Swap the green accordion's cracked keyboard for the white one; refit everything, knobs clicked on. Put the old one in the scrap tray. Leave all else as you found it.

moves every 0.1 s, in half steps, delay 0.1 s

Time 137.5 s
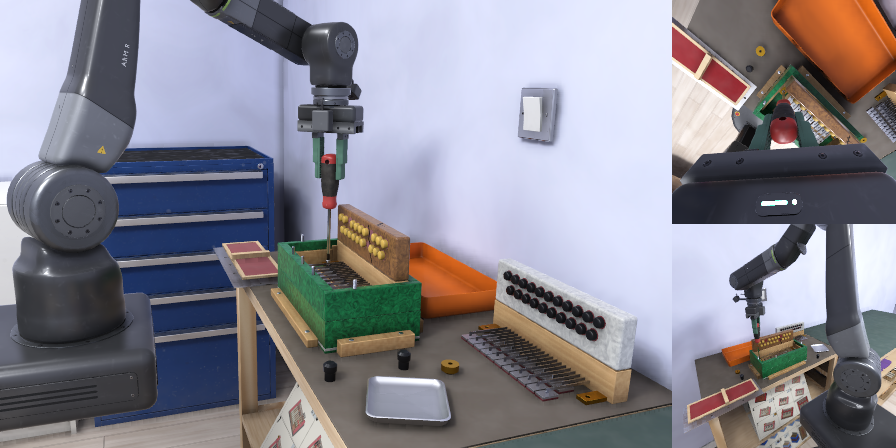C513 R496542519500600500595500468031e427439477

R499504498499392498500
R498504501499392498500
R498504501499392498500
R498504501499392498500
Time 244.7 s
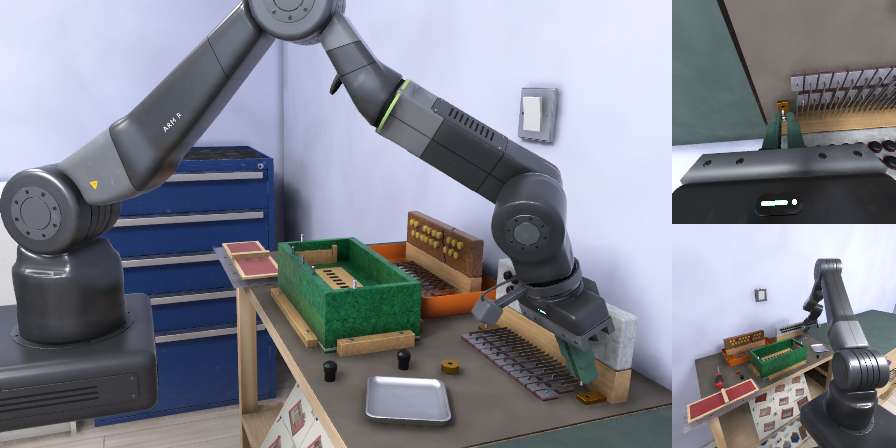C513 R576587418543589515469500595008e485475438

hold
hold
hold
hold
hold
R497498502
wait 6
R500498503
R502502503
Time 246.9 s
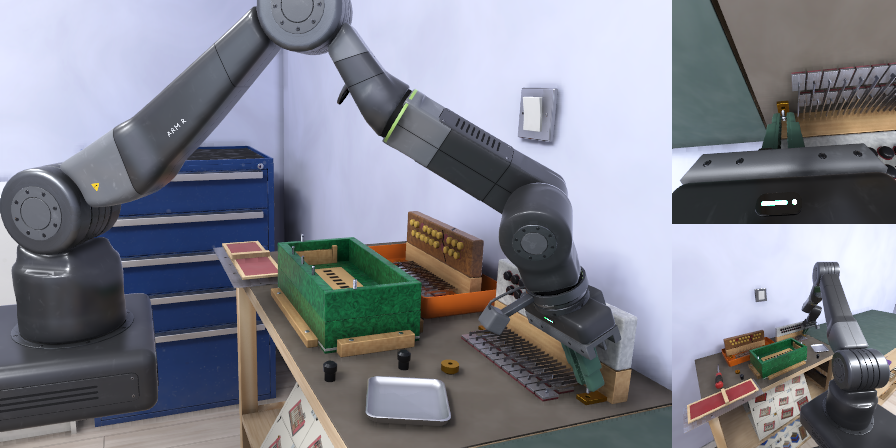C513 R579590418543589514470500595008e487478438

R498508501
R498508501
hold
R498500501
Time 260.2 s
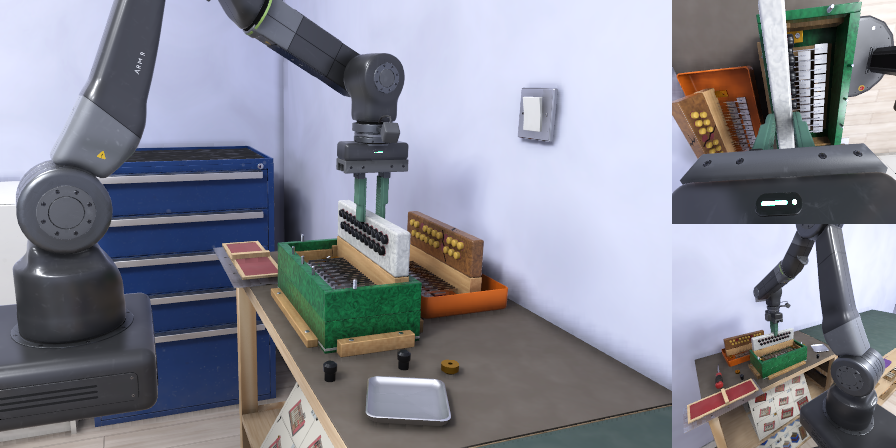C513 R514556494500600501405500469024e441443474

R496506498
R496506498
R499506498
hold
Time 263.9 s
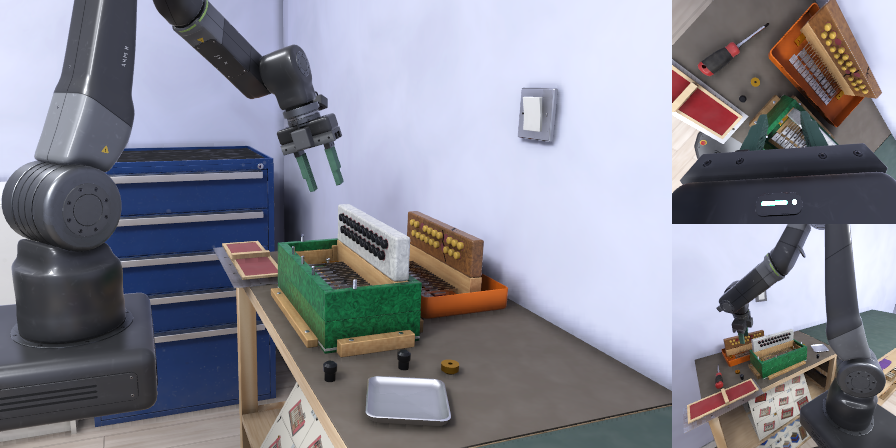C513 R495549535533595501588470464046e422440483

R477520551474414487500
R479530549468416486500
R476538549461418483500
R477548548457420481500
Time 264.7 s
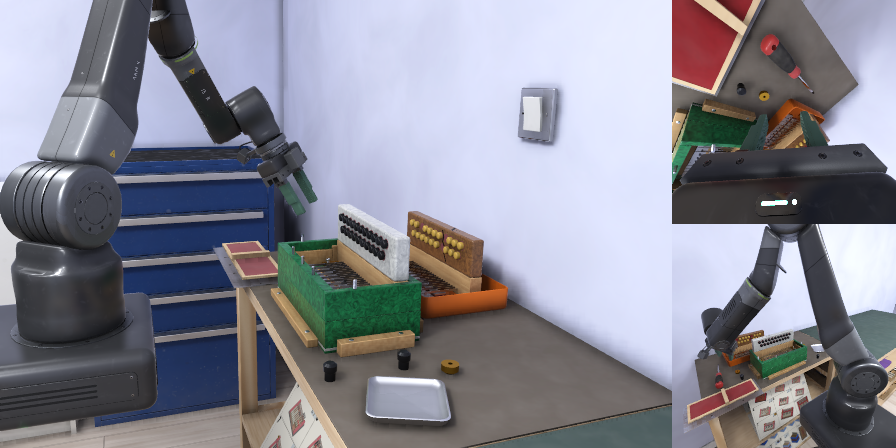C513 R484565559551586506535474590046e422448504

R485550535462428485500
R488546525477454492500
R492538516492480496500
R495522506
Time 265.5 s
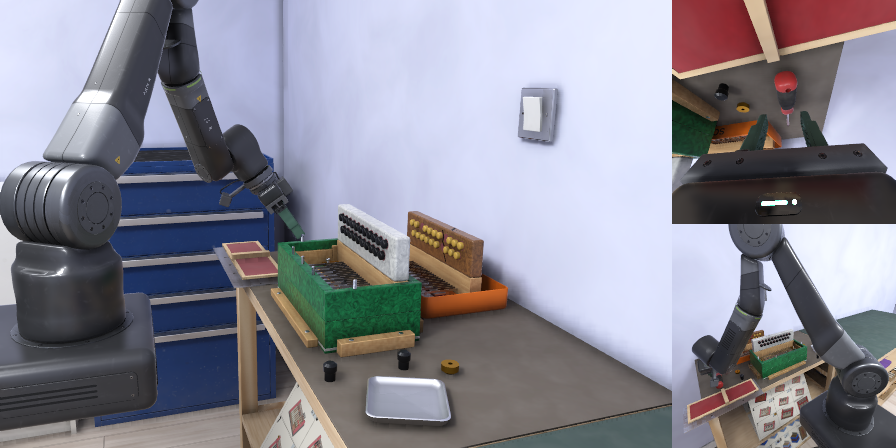C513 R480580568556582511482500598046e425457517

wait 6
R500498497
R503498498
hold
hold
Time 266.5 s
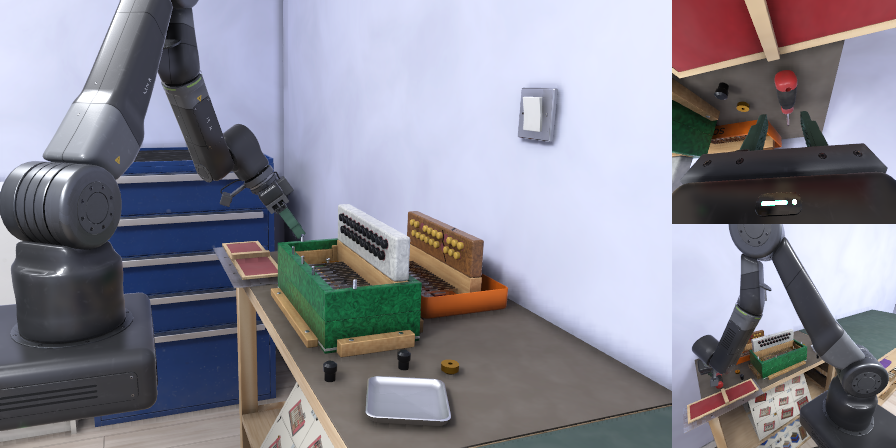C513 R480580568556582511482500598046e425457517

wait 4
R497516502500502500500
R497534507500504500500
R499542508
R498544504
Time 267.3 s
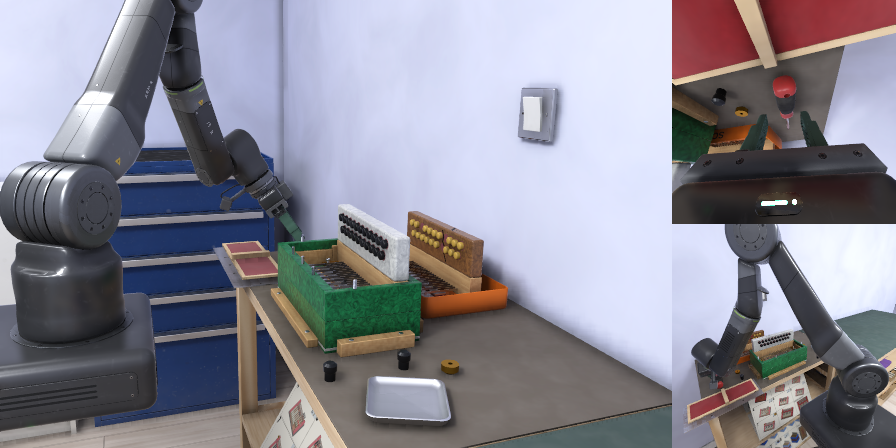C513 R480584569557582510483500599046e426459520

R497542500
R499536498
R500520497
hold
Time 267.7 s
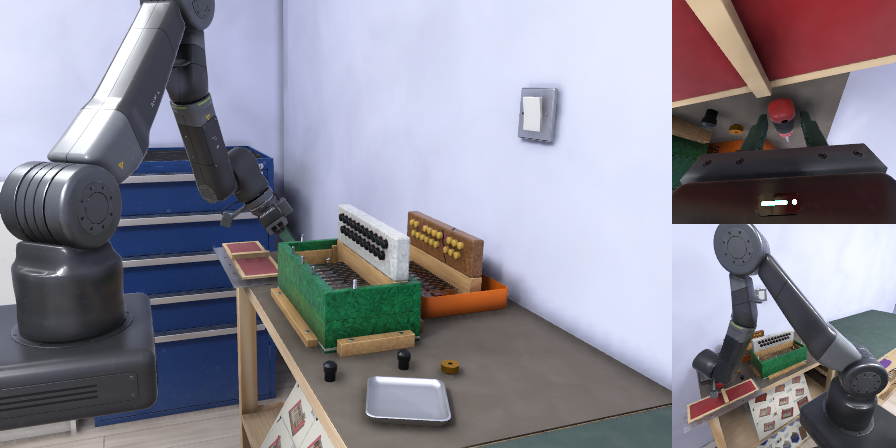C513 R480593570557582509484500599046e429465526

hold
R499498498500500500460
R499498498500500500460
R499498498500500500460
hold
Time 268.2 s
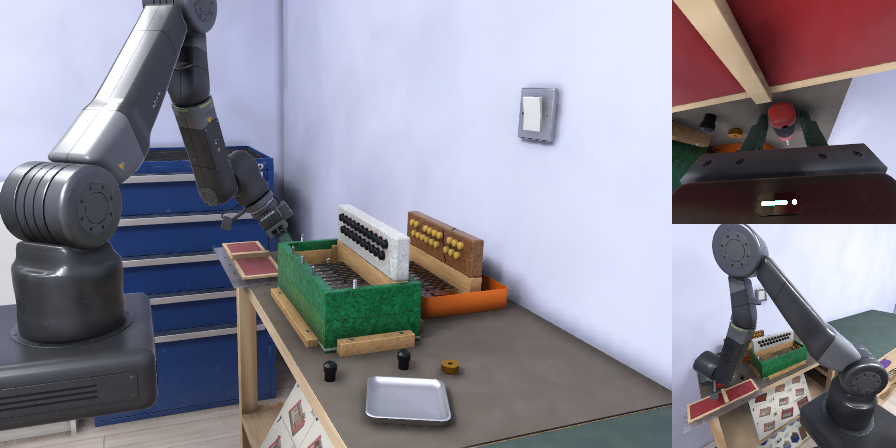C513 R480594570557582509484500599046e429466526

hold
R500498497500500500490
R500498497500500500490
R499498498502502499490
hold
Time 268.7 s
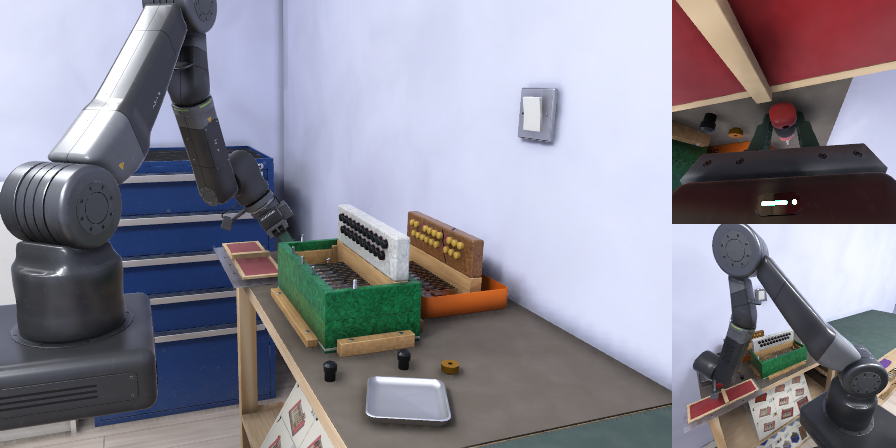C513 R480594570556582509484500599032e429466526

R499498498500500500500
hold
hold
hold
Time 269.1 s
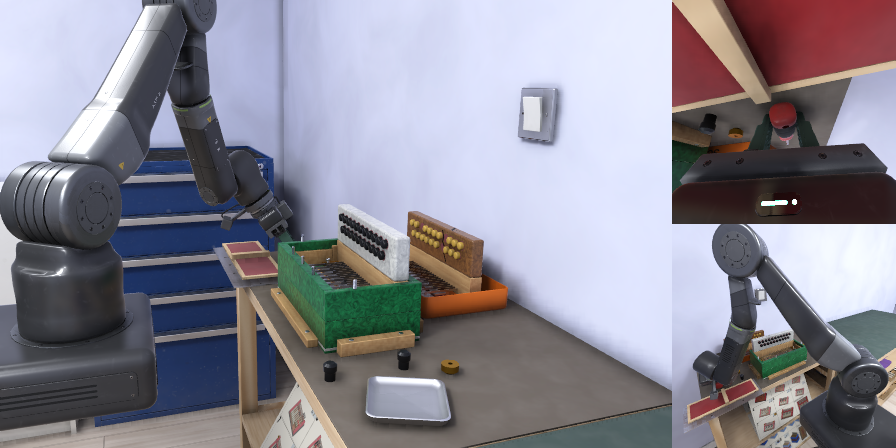C513 R480594570556582509484500599032e429466526

R500474497
R499450496501500502500
R498442494504504517500
R497444495509508530500
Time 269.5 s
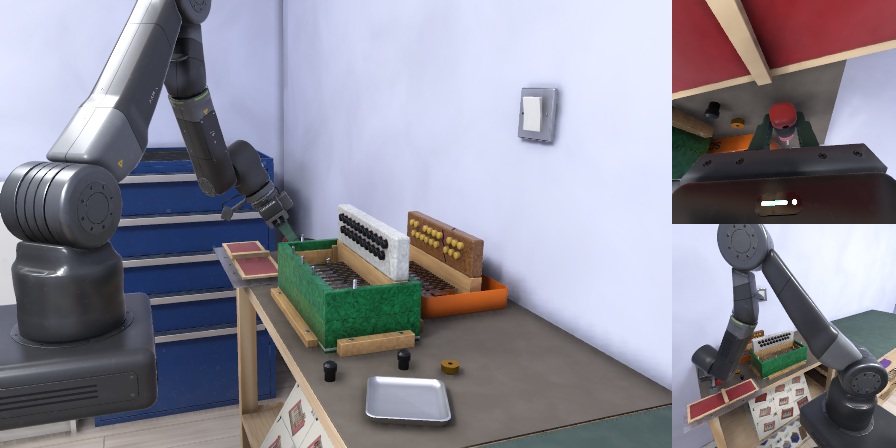C513 R480589570556582509484499599032e428462523

R496444498511508536500
R495442496511508536500
R495440496512510541500
R493436497512510545500
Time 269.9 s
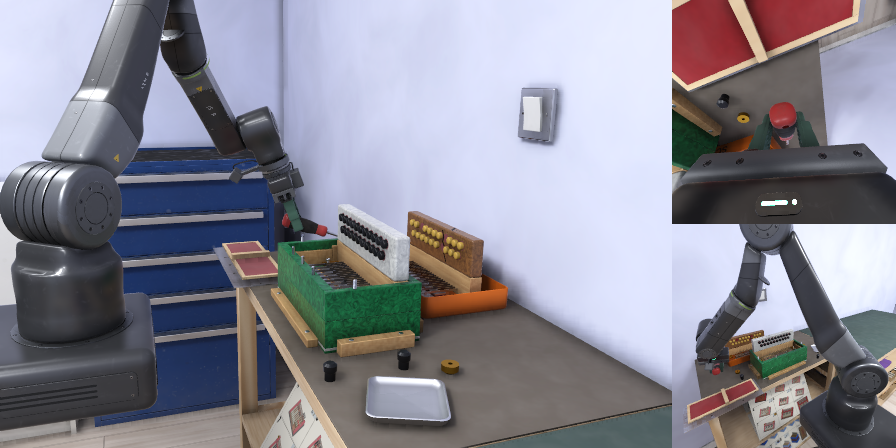C513 R480575569530594514493488599032e425453512

R493434497512510548500
R494428495513512557500
R494420492517516573500
R498422490515516587500
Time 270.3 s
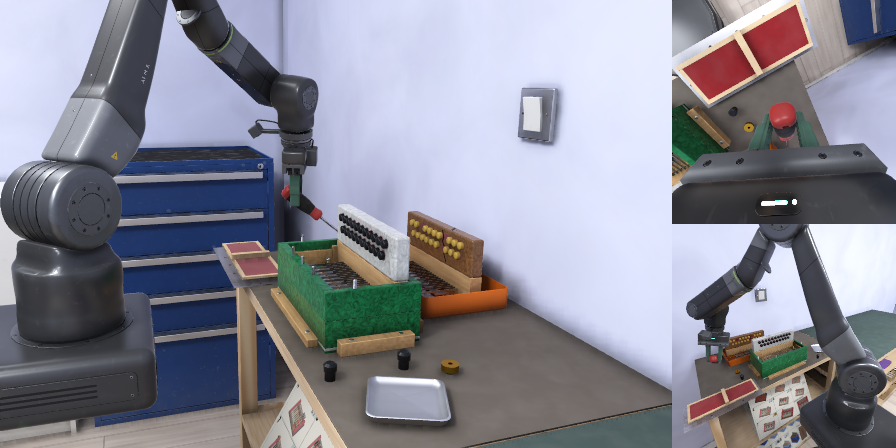C513 R478560569492597523509478597032e429449502

R504440485505514594500
R507462483498512594500
R509482481496510588500
R507502483497508568500
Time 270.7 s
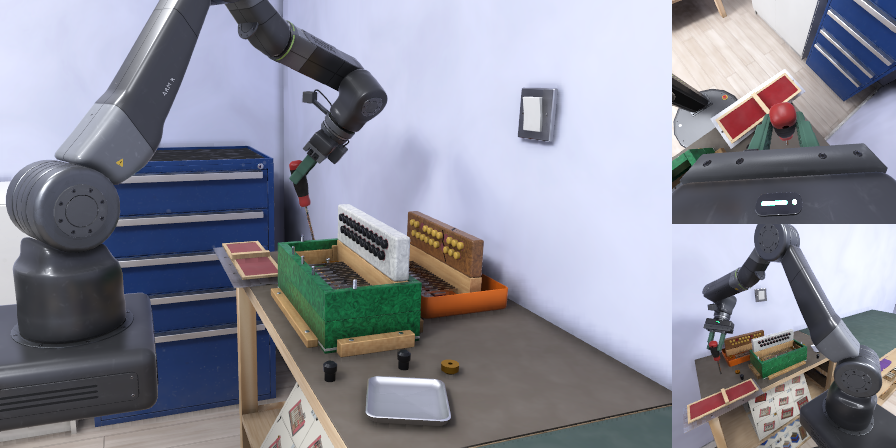C513 R478549567441576529530487595032e448456502

R507522485498504536500
R504528488498502511500
R500516493
hold
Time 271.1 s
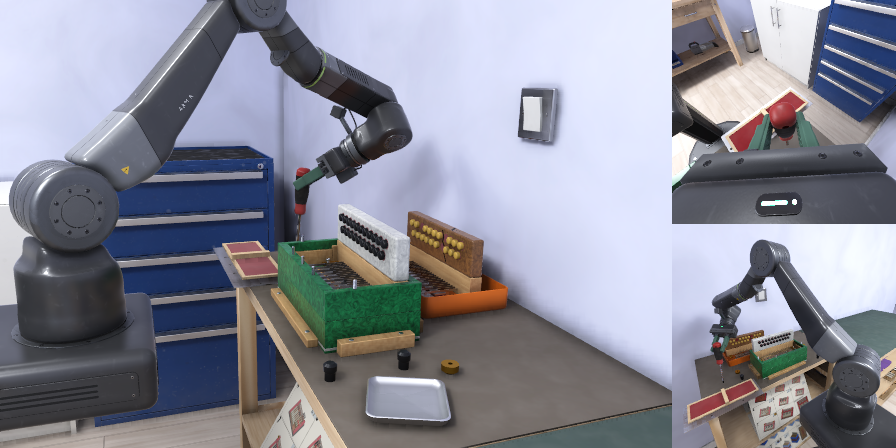C513 R480553564422554530536499593032e461466505

hold
hold
R500508497
R500516497499500498500
R499516498498500494500
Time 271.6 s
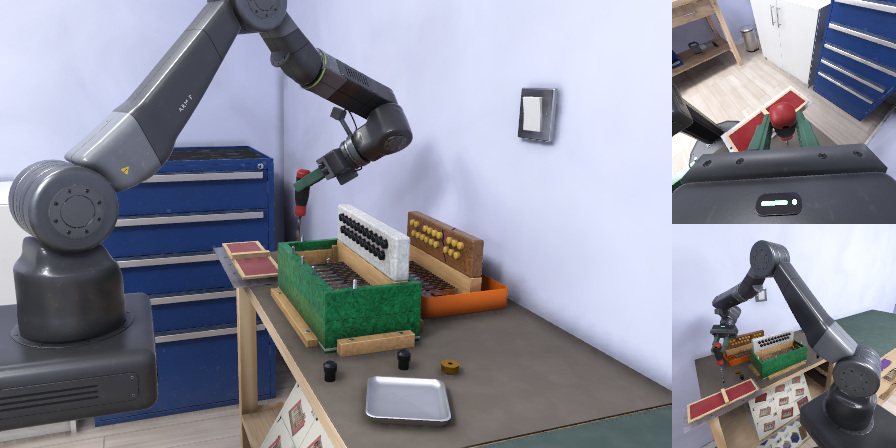C513 R480554564422555530536500593032e461467505

R499512498496500488500
R500514497491500477500
R503514498487500468500
R503516498486500463500
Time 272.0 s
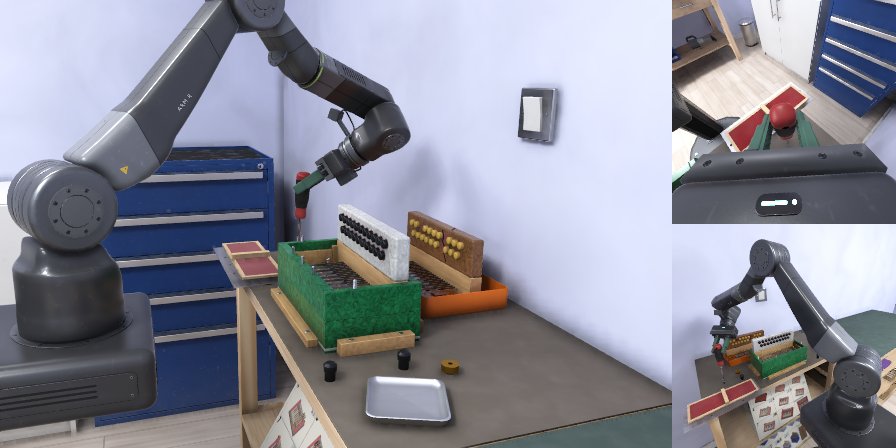C513 R480555564425560528535500594032e460466505

R506516498487502460500
R504516499486502459500
R503516498485502462500
R504516499485500462500
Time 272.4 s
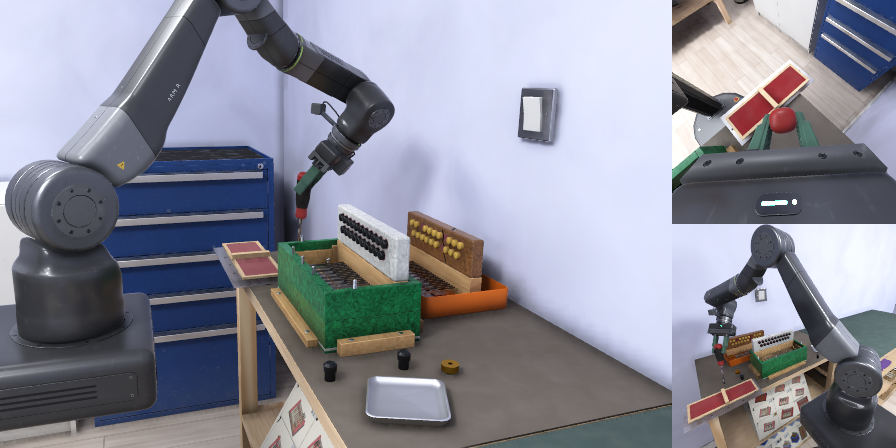C513 R481555564440576523536500593032e451460505

R504514499487500460500
R503514498487500460500
R507514495484500460500
R507514495484500460500
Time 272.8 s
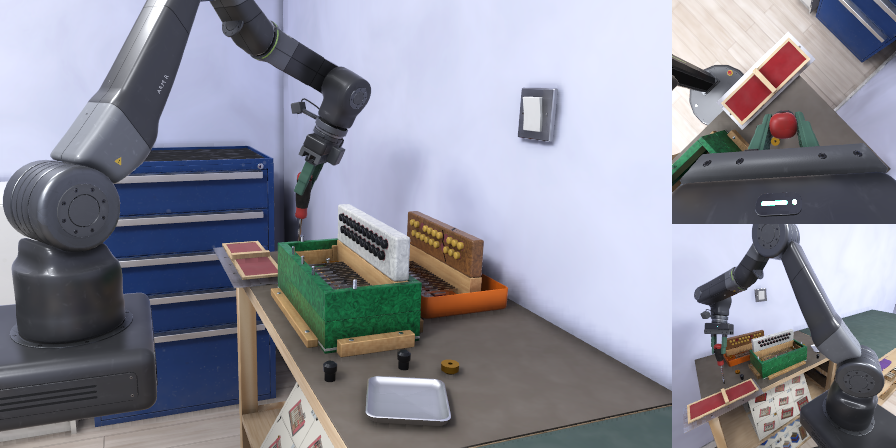C513 R482556564460591515536500593032e442454504

R505512497485500462500
R503512498487500468500
R503512498490500475500
hold
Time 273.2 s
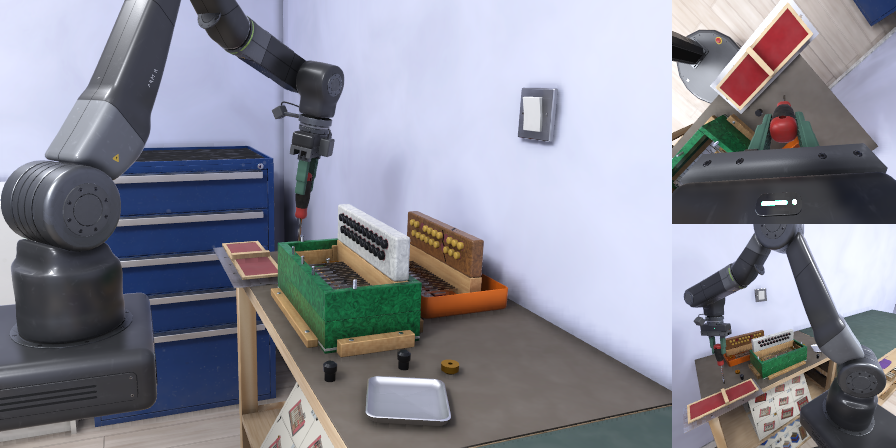C513 R482556563486599505536500593032e434451504

R504512495497500492500
hold
hold
R502494496496500491500
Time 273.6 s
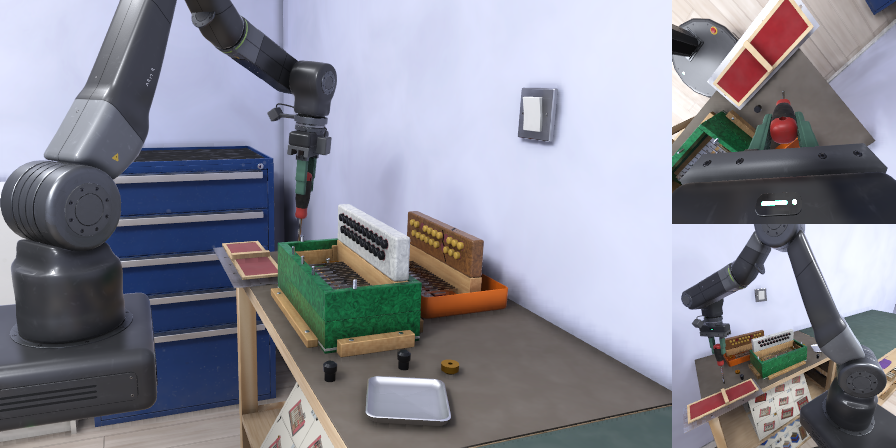C513 R483556563491599504536500593031e433451504

R504476495494500487500
R500460497495500489500
R500460497497500492500
R500476497499500496500
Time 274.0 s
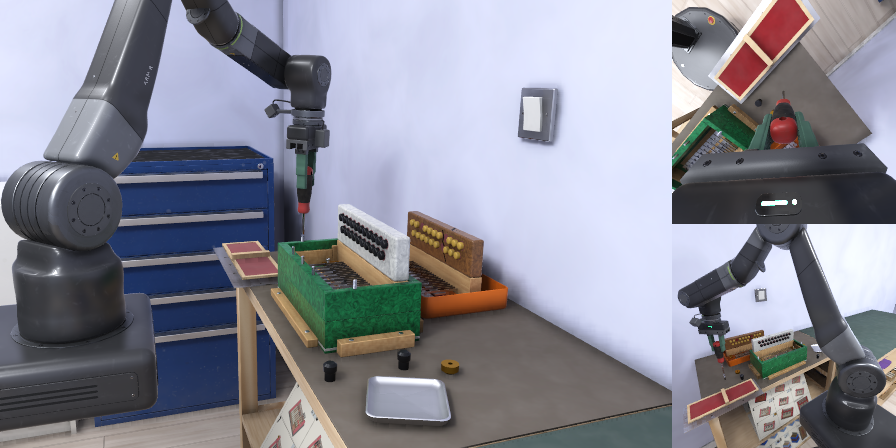C513 R484552563497600501536500593031e430449502

R500492497
hold
hold
R503476483500492500500
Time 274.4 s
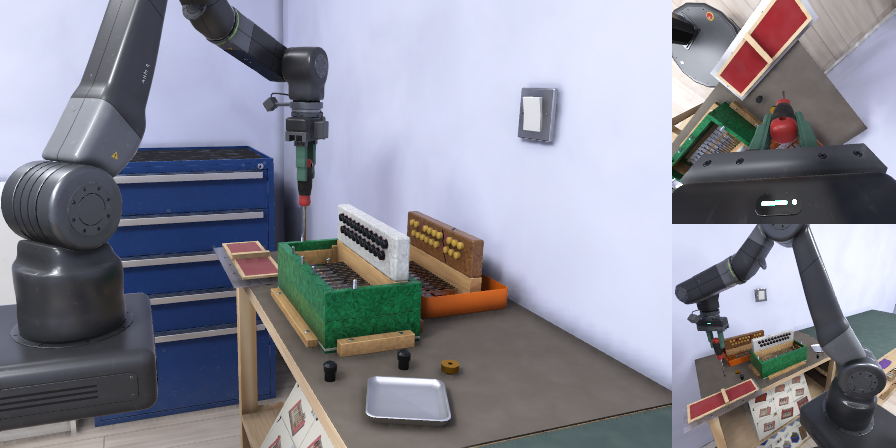C513 R484549563499600500536500593031e429448501

R507452468502482499500
R512428448502470499500
R516418430500458500500
R523424411500450500500
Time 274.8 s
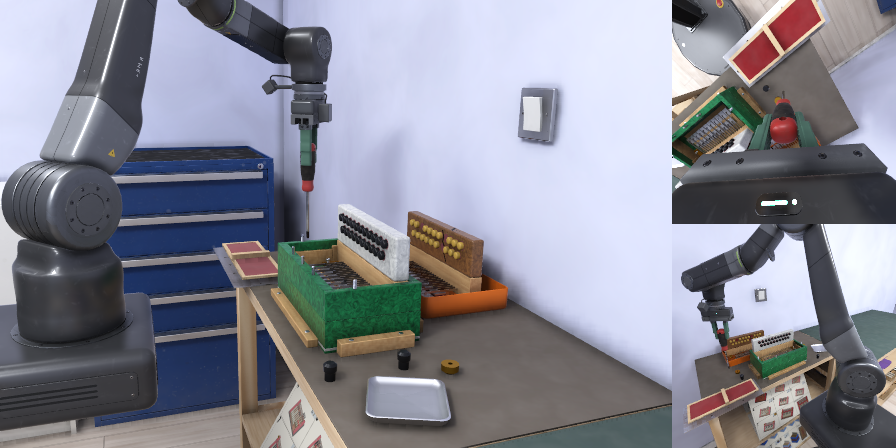C513 R486538555500600501519499598031e427445494

R526444398500446500500
R528470387500444500500
R530492386499442498500
R524512402499448498500
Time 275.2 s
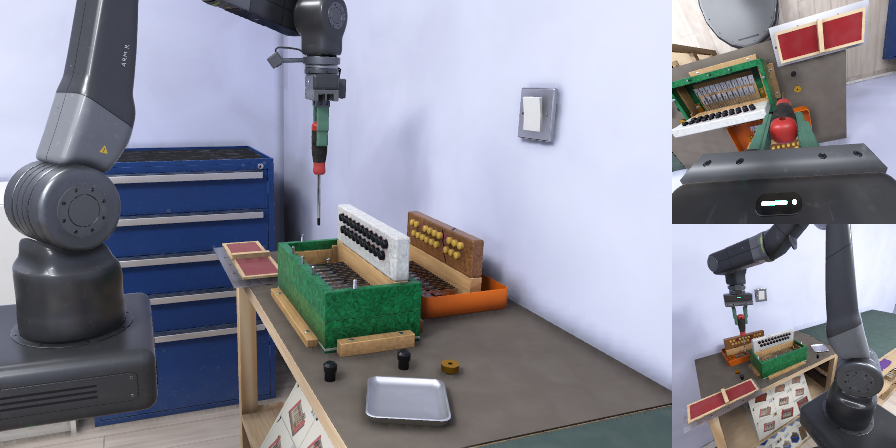C513 R493528533499600501477499597031e424439480

R518528429497460500500
R510540459497478500500
R503542483
R499524496
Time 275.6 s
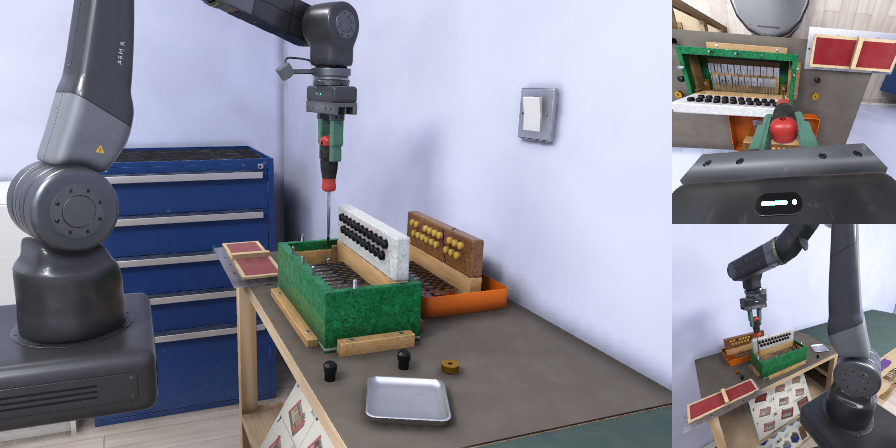C513 R496535519500600500454500589031e424438475

R499506498
hold
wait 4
R497506500
R496514501
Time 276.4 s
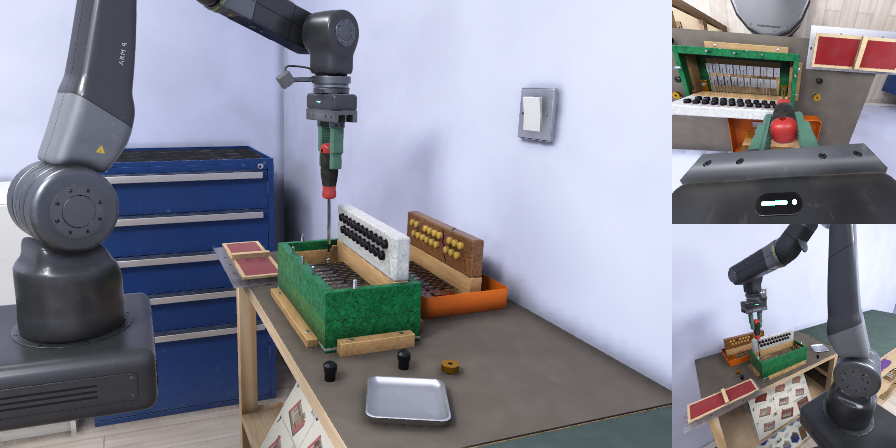C513 R496537519500600500454500589031e425438476

R497516502
R498514501
R499512498
R498510497
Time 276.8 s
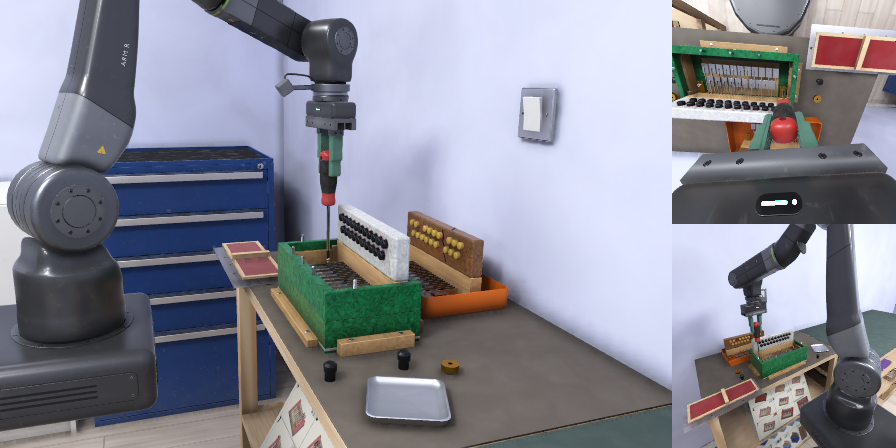C513 R496540520500600500454500589031e426439477

R498508497
R499508498
hold
hold
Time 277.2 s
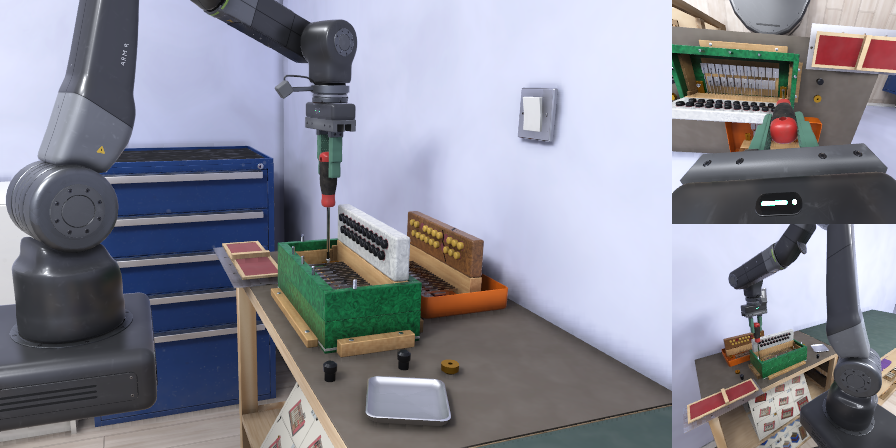C513 R496541520500600500454500589031e426439477

R500508497501546502500
R500508497501590502500
R498508497500606500500
R499506498498608501500
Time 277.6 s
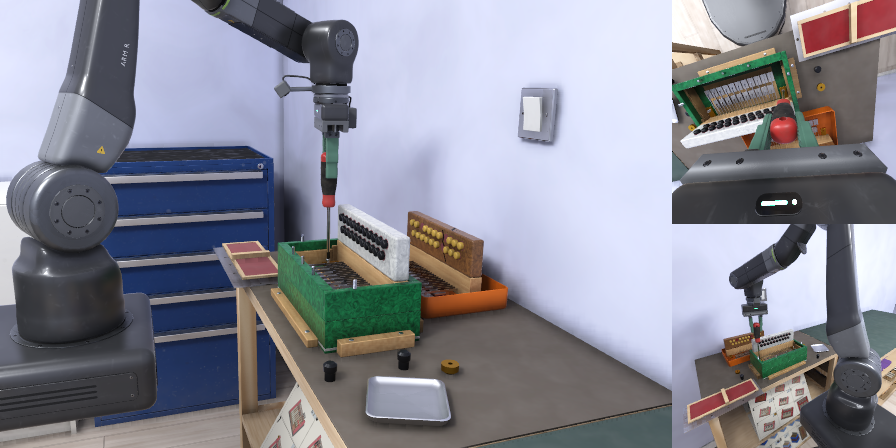C513 R496541519500600501496499600031e426439477

R500506497500610503500
R500506497500610503500
R495506496500608500500
R495506496500608500500
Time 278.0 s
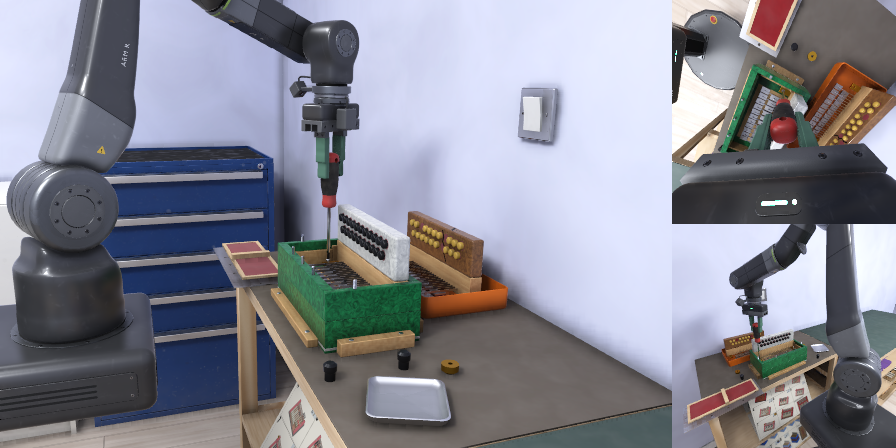C513 R497541519500600500571500571031e427439477

R498506497500608503500
R499506498500610503500
R498506497500610503500
R495506496501608502500
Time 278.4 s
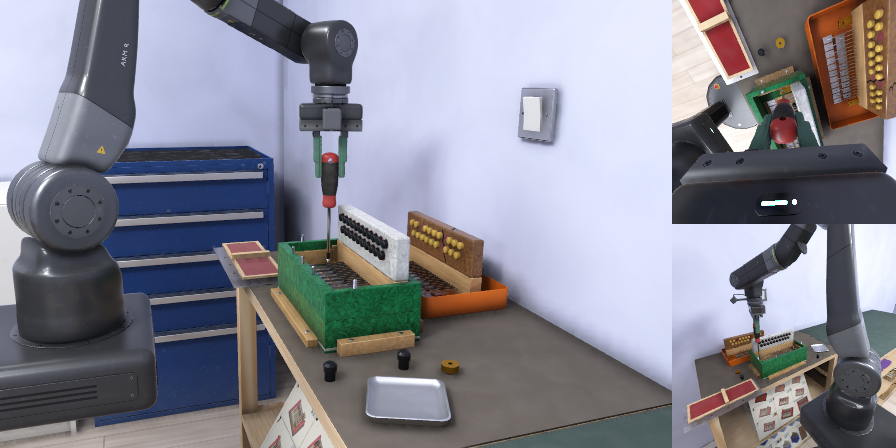C513 R496541519500600500600500496031e426439477

R495506496501608502500
R497506500500608503500
R496506501500608503500
R497506500500610503500
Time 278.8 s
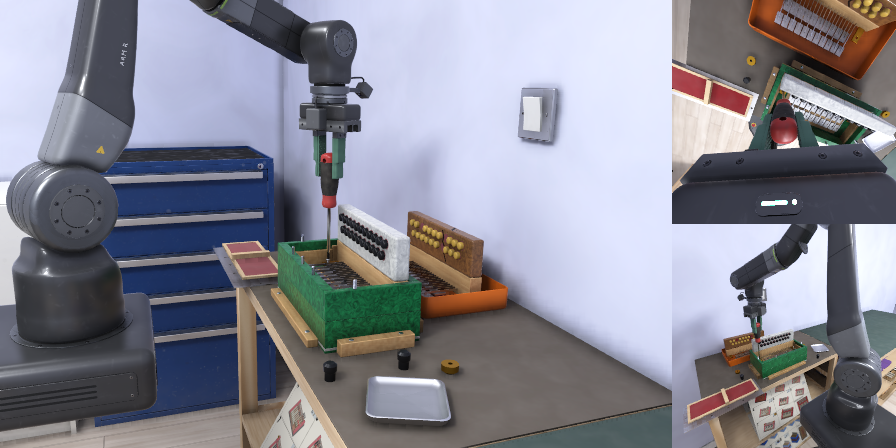C513 R496541519500600500566500425031e426439476

R494506499501610502500
R494506499501608502500
R494506499501608502500
R497506502500608503500
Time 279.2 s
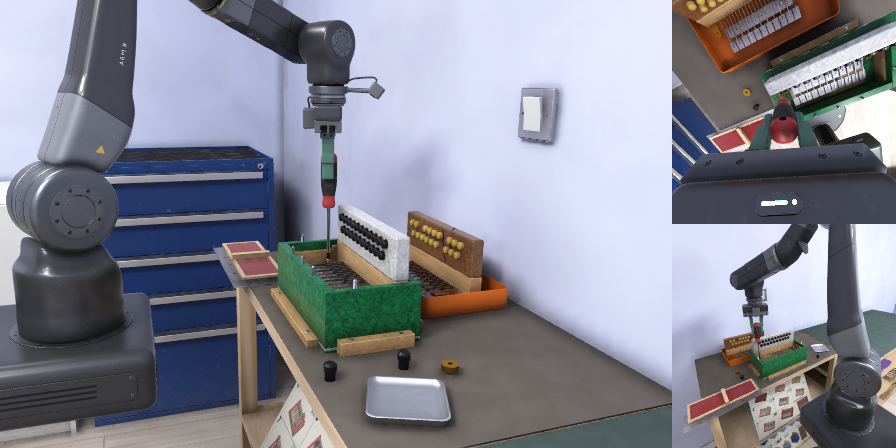C513 R495541519501600500490501401031e425439476

R498506504500610503500
R496506501501610502500
R498506501501608502500
R498506501501608502500
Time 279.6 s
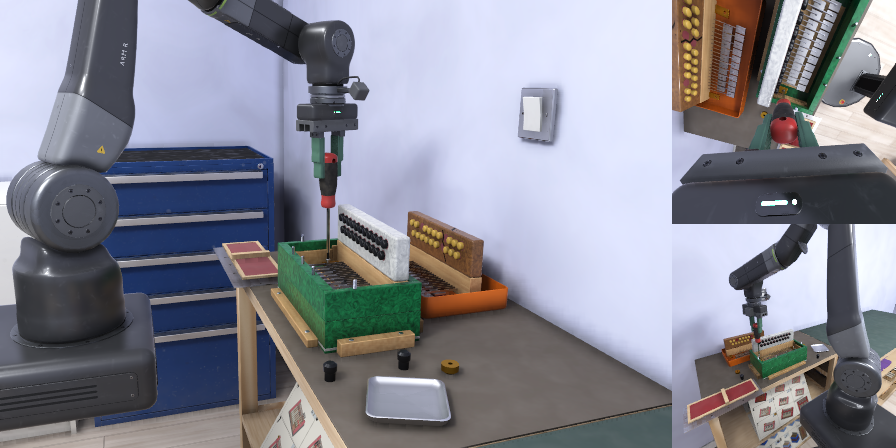C513 R495541519501600500420501440031e425439476

R498506501501608502500
R500506500501610502500
R500506500501610502500
R502506499501602502500
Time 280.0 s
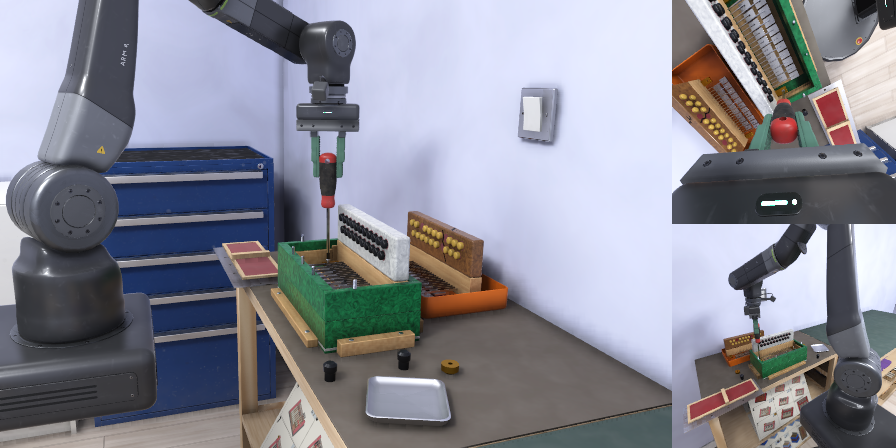C513 R496541520500600500402500518031e426439477

R500506497501562502500
R499506498501522502500
hold
hold
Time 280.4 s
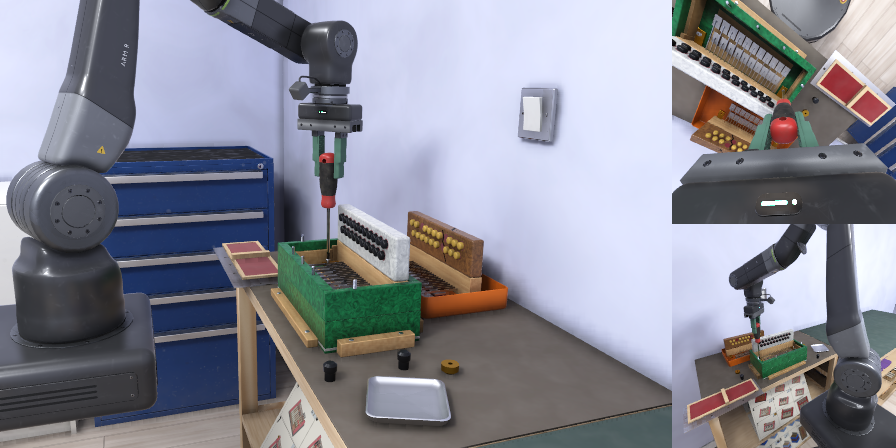C513 R496541520500600500415500553031e426439477

R499496498
R497488500500492500500
R497486500500456500500
R497492500500416500500
R497498500500398500500
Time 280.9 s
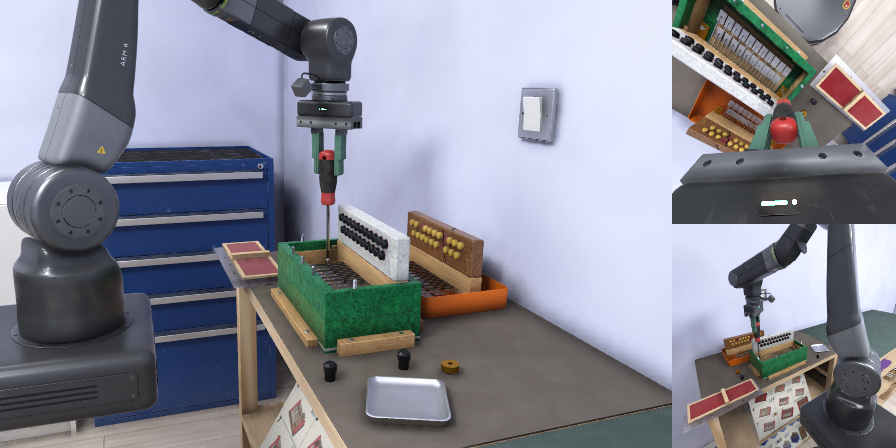C513 R496540520500600500409500541031e426439476

R497500500500396500500
R497498495502396499500
R495498493502396499500
R497498495500396500500
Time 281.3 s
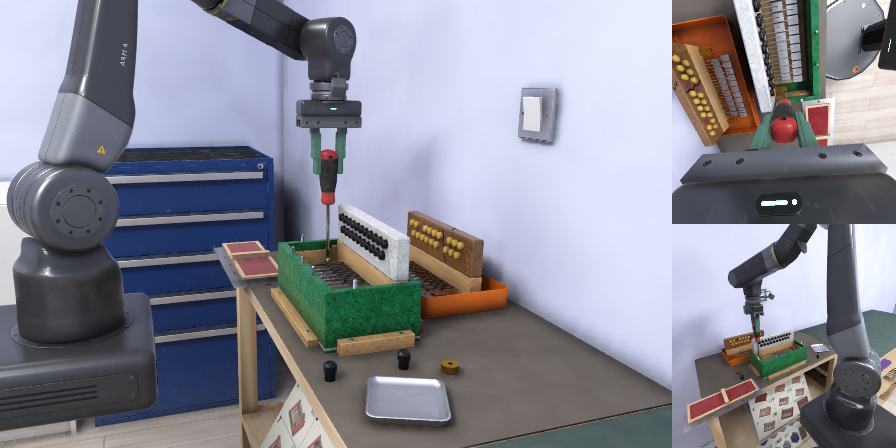C513 R495540520500600500404500474031e425439476

R499498496500394500500
R500498497500394500500
R500498497500396500500
R500500497500396500500
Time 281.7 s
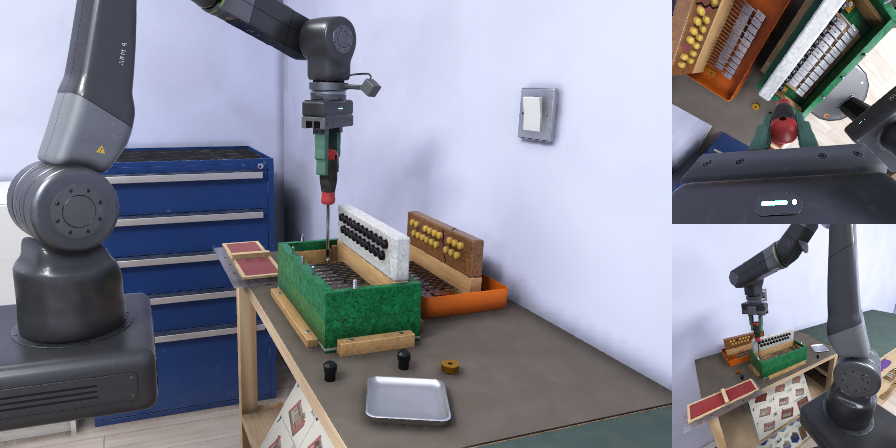C513 R495539519500600501461500408031e425438476

R500500497500394500500
R500498497500394500500
R500498497500394500500
R499498496502396499500
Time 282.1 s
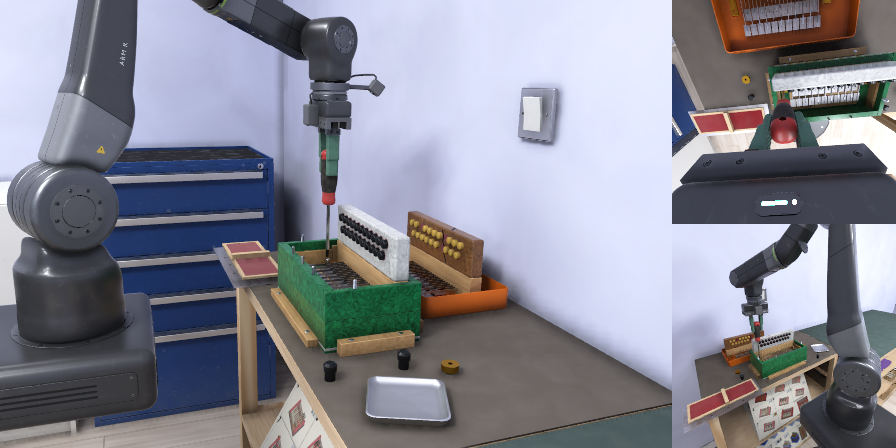C513 R496539519499600500539500408031e425439476

R500498497502396499500
R503498500500394500500
R500500500499394498500
R497500500500396497500
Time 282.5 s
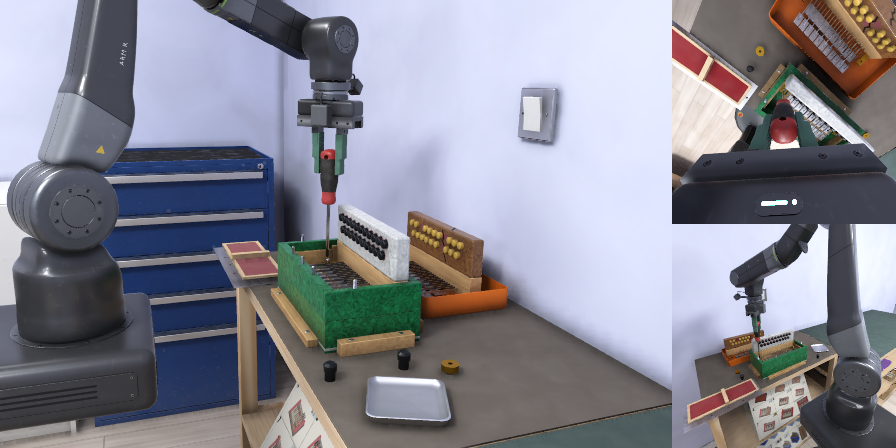C513 R496539519499600500593501464031e426439476

R499498498502396499500
R500498500500394500500
R501498502500394500500
R501498502500394500500
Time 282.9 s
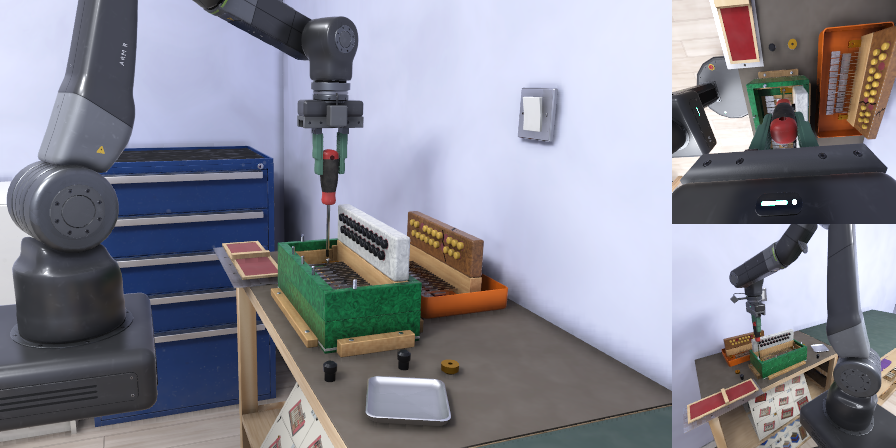C513 R496540519500600500591500542031e426439476

R500500500500402500500
R498508497502440499500
R496514498502488499500
R499510498500542500500
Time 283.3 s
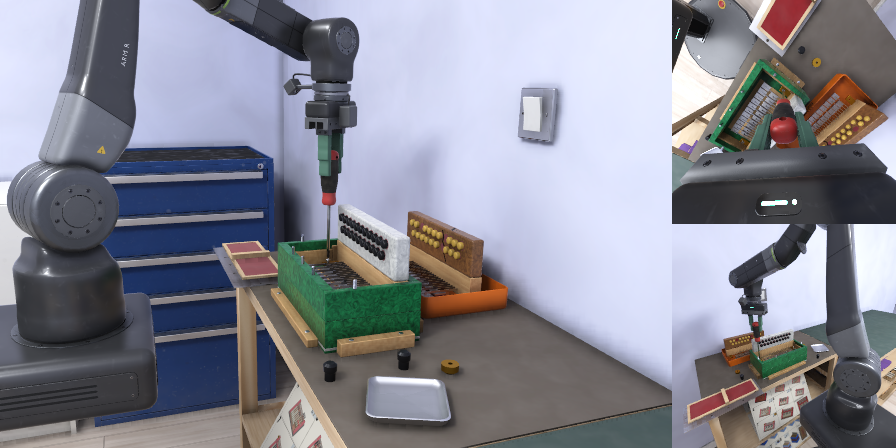C513 R496540519500600500546500589031e426439477

R497506500498584501500
R497506500498602501500
R498506494501606502500
R497506495501608502500
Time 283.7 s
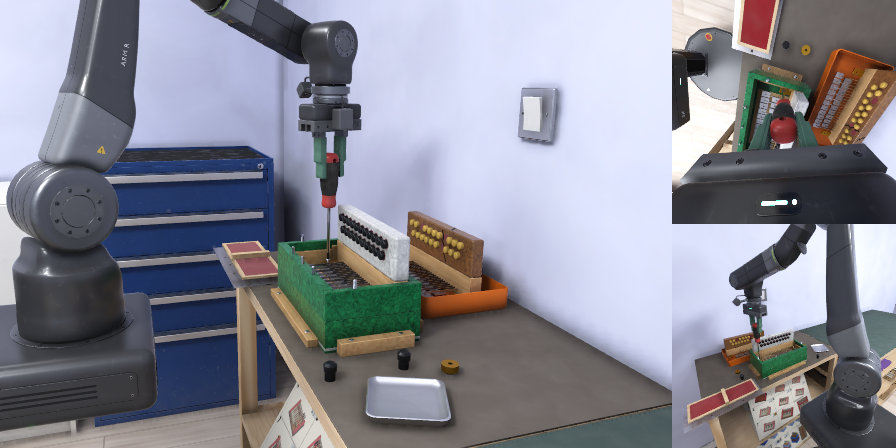C513 R496541519500600500578500563031e426439477

R498506497500608503500
R498506497500606503500
R498506497500606503500
R496506501498608501500
